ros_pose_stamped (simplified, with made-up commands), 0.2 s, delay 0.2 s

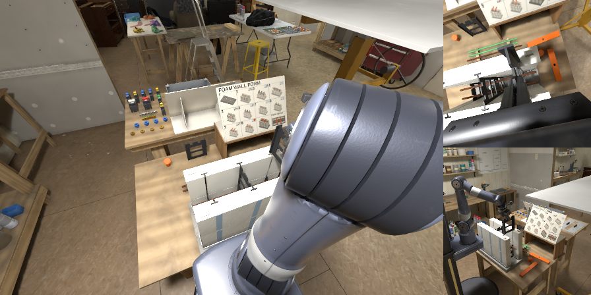R 351 -253 482, 43 1 -90, 2 -100 0, 4. Base. Head -20 47. Camera 15 125 920, 64 -24 -73, -35 -94 0
pose: {position: {x: 0.3507, y: -0.2527, z: 0.4816}, orientation: {x: -0.975, y: -0.011, z: -0.223, w: 0.001}}
gripper: {position: 0.0035}
base: {forward: 0.0000, left: 0.0000, turn_left: 0.000}
head: {pan: -0.355, tilt: 0.819}

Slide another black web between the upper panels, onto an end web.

pose: {position: {x: 0.3504, y: -0.2534, z: 0.4788}, orientation: {x: -0.973, y: -0.009, z: -0.229, w: 0.000}}
gripper: {position: 0.0000}
base: {forward: -0.0002, left: 0.0000, turn_left: 0.000}
